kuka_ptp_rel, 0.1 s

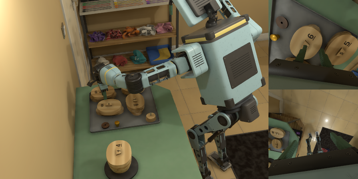R joints 140 19 -77 75 -73 115 -118, 513 -102 463, 0 0 -100, 0 -100 0, 110. L joints 87 80 -67 78 86 -83 68, 445 621 121, 0 0 -100, 95 -32 0, 42. Torso joints 408. Base. Camera -1004 1352 1395, 66 -44 -61, -60 -79 -8

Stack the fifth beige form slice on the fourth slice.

R: PTP_REL {A1 -0.01, A2 0.01, A3 0.00, A4 0.07, A5 0.01, A6 -0.02, A7 0.05}
L: PTP_REL {A1 1.25, A2 -4.12, A3 -0.04, A4 -3.89, A5 -1.34, A6 -0.59, A7 -3.18}
